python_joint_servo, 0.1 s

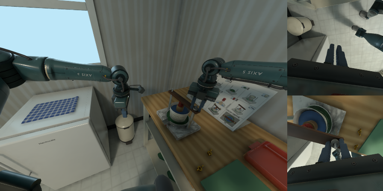R joints 111 34 -112 85 -72 82 72, 523 -187 1068, 1 1 -100, -45 -89 -1, 25. L joints 113 39 -114 107 -76 77 -19, 441 163 1043, 1 0 -100, -99 -16 -1, 8. Torso joints 447. Base. Head 10 34. Camera 116 15 1393, 81 14 -56, 17 -99 0
right.servo_j([1.937, 0.602, -1.953, 1.483, -1.253, 1.428, 1.265])
right.gripper.move(0.025)
left.servo_j([1.977, 0.689, -1.987, 1.863, -1.320, 1.346, -0.334])
left.gripper.move(0.008)
torso.move(0.447)
base.move(0.000, 0.000, 0.000)
head.move(0.167, 0.600)

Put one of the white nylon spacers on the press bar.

right.servo_j([1.938, 0.603, -1.953, 1.484, -1.254, 1.427, 1.266])
right.gripper.move(0.034)
left.gripper.move(0.009)
